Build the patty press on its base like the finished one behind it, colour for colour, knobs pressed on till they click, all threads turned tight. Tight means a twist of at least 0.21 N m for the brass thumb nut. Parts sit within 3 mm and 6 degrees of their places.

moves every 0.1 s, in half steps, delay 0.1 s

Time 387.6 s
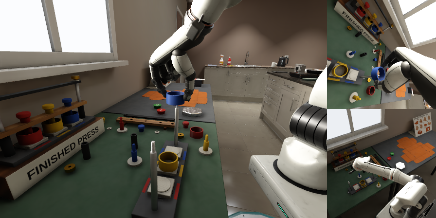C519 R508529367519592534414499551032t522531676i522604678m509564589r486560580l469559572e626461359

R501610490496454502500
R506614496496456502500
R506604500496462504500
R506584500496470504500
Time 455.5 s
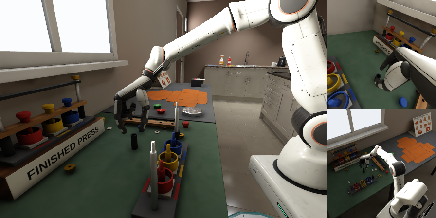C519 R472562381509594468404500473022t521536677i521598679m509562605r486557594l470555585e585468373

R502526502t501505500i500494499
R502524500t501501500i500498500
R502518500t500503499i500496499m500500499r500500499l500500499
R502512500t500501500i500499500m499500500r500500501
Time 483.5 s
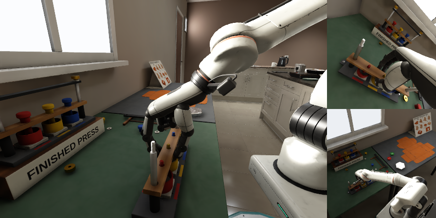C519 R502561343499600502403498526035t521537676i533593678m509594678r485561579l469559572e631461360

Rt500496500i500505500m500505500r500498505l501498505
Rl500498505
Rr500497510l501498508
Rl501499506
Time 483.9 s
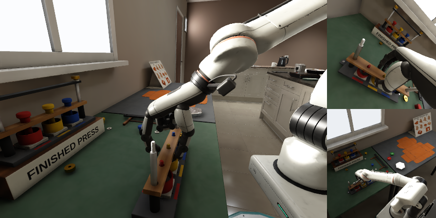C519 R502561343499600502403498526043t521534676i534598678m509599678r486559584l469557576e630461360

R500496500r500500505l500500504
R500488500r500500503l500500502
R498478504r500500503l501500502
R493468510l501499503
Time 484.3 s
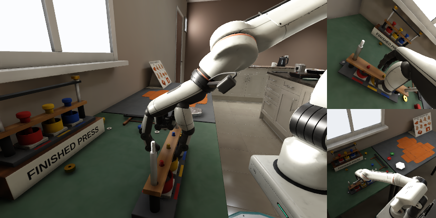C519 R502559343499600502403498526044t521533676i534599678m509599678r486558591l469557582e631461360

R482466525r500499502l501500502
R465470544502500500500l501499501
R446482563
R431492580500500500500
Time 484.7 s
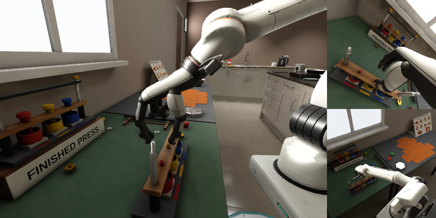C519 R496552350499600502403498526044t521533676i534599678m509599678r486557594l470556584e630461359

R423498591
R424498593
R422498595
R422500595
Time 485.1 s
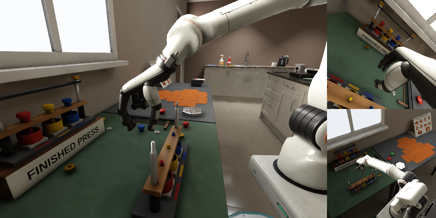C519 R479552370500600502403500526044t521533676i534599678m509599678r486557594l470555584e614460357

R424500593500500502500
R422498593
R424498593
R422500593
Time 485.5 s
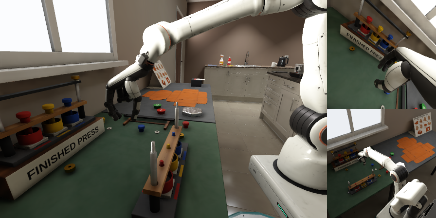C519 R462552390501600501403500525044t521533676i534599678m509599678r486557594l470555584e595463362

R423502591
R423508591
R425516591
R425526589
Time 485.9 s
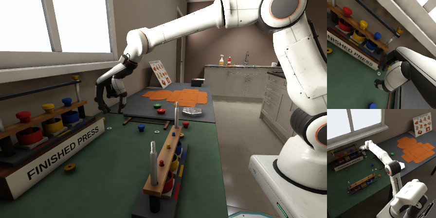C519 R447553408501600501403501525044t521533676i534599678m509599678r486557594l470555584e577471371

R427532585500500504500
R429534583
R435534578
R446530563
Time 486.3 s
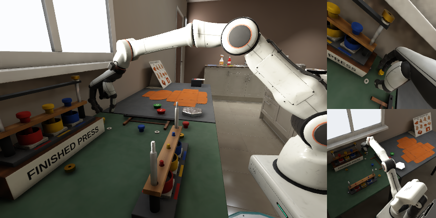C519 R429561429501600501403501525044t521533676i534599678m509599678r486557594l470555584e559487382

R459524547
R476518526500500502500
R491514509
R498508502
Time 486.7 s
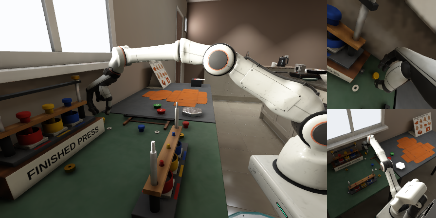C519 R422566438501600500403501525044t521533676i534599678m509599678r486557594l470555584e548503389

R500506500
hold
R502502498
hold
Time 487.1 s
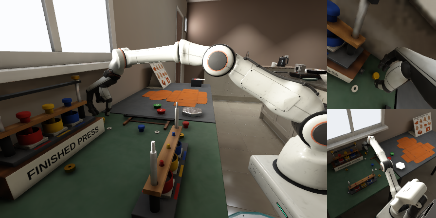C519 R421568439500600501403500525044t521533676i534599678m509599678r486557594l470555584e548504390

hold
hold
hold
hold
R502496498
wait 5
R504498498
hold
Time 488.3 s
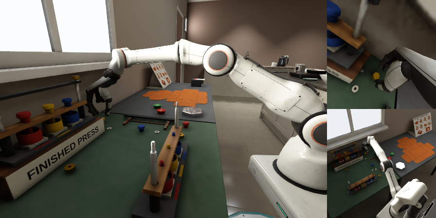C519 R421568438500600501403500525044t521533676i534599678m509599678r486557594l470555584e548504390

hold
R502500500
R502504500
R502510500
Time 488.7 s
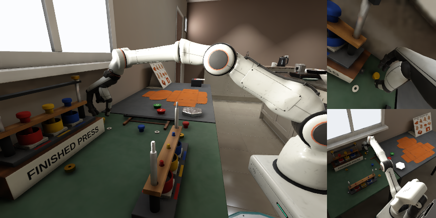C519 R422568438500600501403500525044t521533676i534599678m509599678r486557594l470555584e548503389

R502514498
R502516498
R502516498500500502500
R504516500
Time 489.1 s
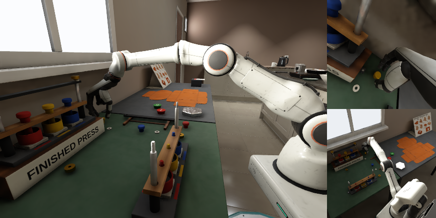C519 R422571438500600501403500525044t521533676i534599678m509599678r486557594l470555584e548504389

R504514500
R502508500
R502506498
hold
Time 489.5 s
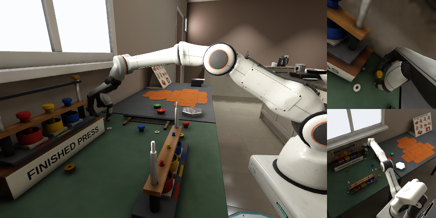C519 R422575438499600501403499525044t521533676i534599678m509599678r486557594l470555584e549503389

hold
hold
Rt500504500i500495500m500495500
hold
Rt500504500m500495500
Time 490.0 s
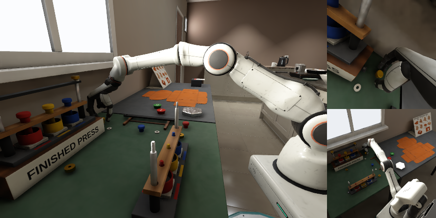C519 R422575438499600501403499525043t521534676i534598678m509598678r486557594l470555584e549503389

Rt500504500i500495500m500495500
Rm500495500
Rt500503500i500495500m500495500
Rt500504500i500495500m500495500
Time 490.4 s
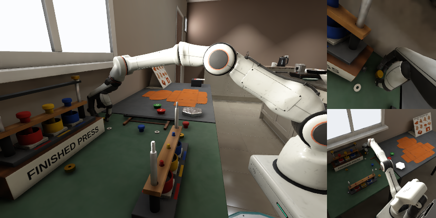C519 R422575438499600501403499525030t521539676i534591678m509591678r486557594l470555584e549503389

Ri500495500m500495500
Rt500500501i500495500m500495500
Rt501505499i500498499m500498499
Rt502518495i499493497m500494496r500501497l500501497
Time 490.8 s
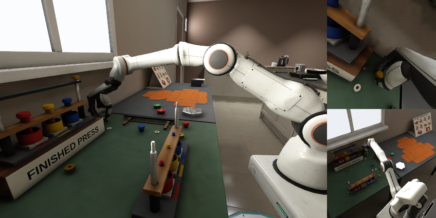C519 R422575438499600501403499525025t521540677i534587678m509586678r486557594l470555584e549503389

Rt503530490i498489495m499489494r500500496l501500496
Rt503531489i497486495m499487494r500500496l501501496
Ri497485495m499486494r500500496l501501496
Rr500500496
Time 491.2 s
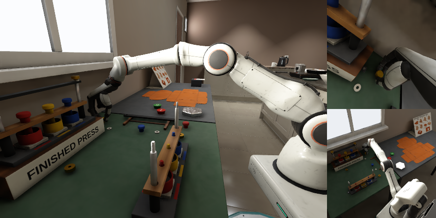C519 R422575438499600501403499525021t522544676i534587678m508586677r486557590l470556581e549503389

Rt502528491i498484495r500501496l501501497
Rr500501496l500501497
R502494500
R502490500r500501496l500501497
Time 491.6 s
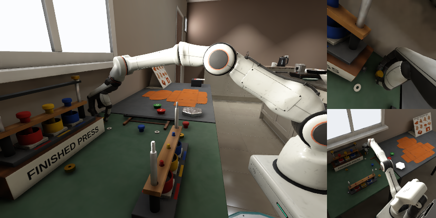C519 R422575438499600501403499525020t522544676i534587678m508585677r486557586l470557577e549503389

R506480496
R513466487r499501497l500501497
R524452472
R539440456r499502498
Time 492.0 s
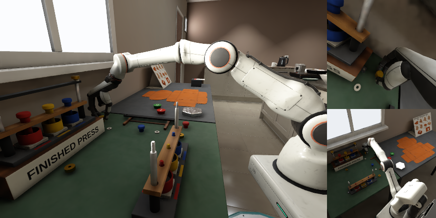C519 R423571437499600501403499525020t521544676i534586678m508585677r486558581l469559574e550500389

R554434441
R564432430
R567432424
R571434423
